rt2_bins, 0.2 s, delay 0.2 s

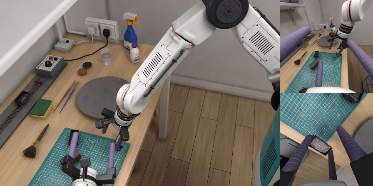R 638 -58 880, 33 0 -95, 95 -1 33, 79. L 636 117 1045, 30 -95 -7, -95 -31 7, 116. Camera 325 555 1767, 23 -68 -69, -95 -30 -2

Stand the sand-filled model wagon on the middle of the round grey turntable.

0 148 99 133 128 128 125 90 128 128 128 128 128 128 0
